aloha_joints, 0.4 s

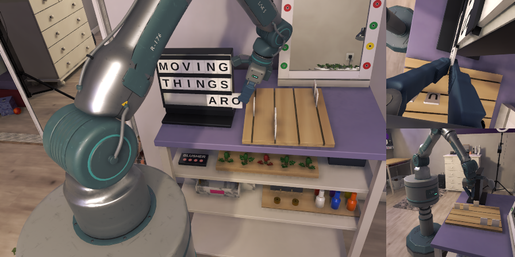R joints 5 45 92 23 55 47, 601 27 88, -12 34 -93, 93 37 1, 3. Torso joints 162. Camera -179 -437 638, 60 54 -58, 61 -79 -11
[0.093, 0.785, 1.599, 0.407, 0.959, 0.821, 0.03, 0.162]

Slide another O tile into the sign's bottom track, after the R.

[0.078, 0.778, 1.617, 0.415, 0.945, 0.827, 0.00, 0.162]
